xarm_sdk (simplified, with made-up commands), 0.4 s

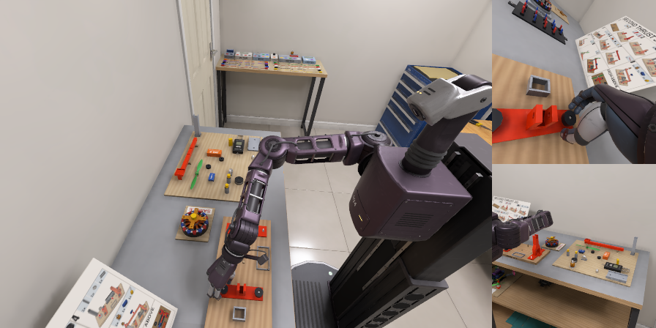R 496 178 893, 0 1 -100, 61 80 0, 34, tips 12 16 104, 20 63 105, 5 62 105, -8 34 54, -18 33 48. Base. Camera 441 433 1614, 3 -75 -66, -100 -7 4
arm.set_servo_cartesian([496.3, 178.1, 892.8, 179.8, -0.2, 142.8])
arm.set_gripper_position(359)
arm.move_thumb(11.8, 16.1, 104.2)
arm.move_index(20.3, 63.1, 105.4)
arm.move_middle(5.2, 62.4, 105.2)
arm.move_ring(-8.1, 33.8, 53.6)
arm.move_little(-17.7, 32.8, 48.2)
base.move(0.0, 0.0, 0.0)

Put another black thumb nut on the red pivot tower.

arm.set_servo_cartesian([497.1, 171.8, 903.6, 179.8, -0.3, 142.5])
arm.move_thumb(11.6, 15.9, 104.1)
arm.move_index(20.3, 63.5, 105.5)
arm.move_ring(-8.1, 33.8, 55.6)
arm.move_little(-17.7, 32.9, 50.2)
base.move(-0.1, 0.1, 0.0)
